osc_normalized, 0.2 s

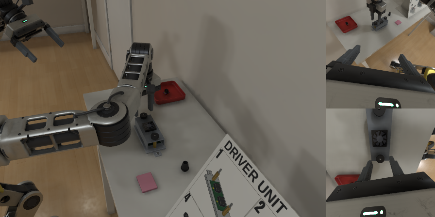R 532 -225 881, 0 0 -100, -98 19 -1, 47. L 370 65 1049, 27 -73 -63, -95 -31 -5, 110. Camera 35 -808 1450, 57 56 -59, 71 -70 2

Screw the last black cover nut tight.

[-0.055, 0.023, 0.172, -0.035, -0.081, 0.128, 0.14, 0.000, 0.000, 0.000, 0.000, 0.000, 0.000, -1.00]
